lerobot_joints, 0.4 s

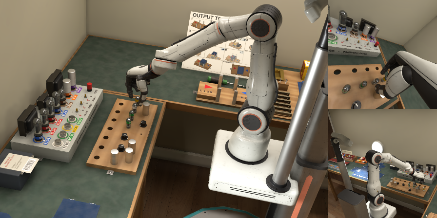R joints 15 2 130 -58 22 65, 555 -167 97, 3 -2 -100, 78 -63 3, 25, tips 21 34 176, 22 98 178, 9 62 106, -14 57 94, -30 55 84. Torso joints 516. Base. Camera 232 1339 1152, 10 -81 -58, -98 -19 9
{"j1.pos": 14.6, "j2.pos": 1.8, "j3.pos": 130.0, "j4.pos": -57.6, "j5.pos": 21.7, "j6.pos": 64.7, "grip.pos": 18, "thumb_x.pos": 21.1, "thumb_y.pos": 34.3, "thumb_z.pos": 176.2, "index_x.pos": 21.7, "index_y.pos": 98.3, "index_z.pos": 178.0, "middle_x.pos": 9.2, "middle_y.pos": 62.0, "middle_z.pos": 105.6, "ring_x.pos": -14.1, "ring_y.pos": 57.2, "ring_z.pos": 93.8, "little_x.pos": -30.0, "little_y.pos": 55.3, "little_z.pos": 84.5, "t1.pos": 515.5, "forward.pos": 0.0, "left.pos": 0.0, "turn_left.pos": 0.0}

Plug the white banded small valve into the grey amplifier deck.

{"j1.pos": 14.7, "j2.pos": 2.7, "j3.pos": 130.1, "j4.pos": -59.4, "j5.pos": 21.0, "j6.pos": 66.9, "grip.pos": 17, "thumb_x.pos": 20.9, "thumb_y.pos": 34.4, "thumb_z.pos": 176.2, "index_x.pos": 21.4, "index_y.pos": 98.0, "index_z.pos": 178.0, "middle_x.pos": 9.2, "middle_y.pos": 62.1, "middle_z.pos": 105.9, "ring_x.pos": -14.2, "ring_y.pos": 57.4, "ring_z.pos": 93.1, "little_x.pos": -29.7, "little_y.pos": 55.0, "little_z.pos": 84.2, "t1.pos": 515.4, "forward.pos": 0.0, "left.pos": 0.0, "turn_left.pos": 0.0}
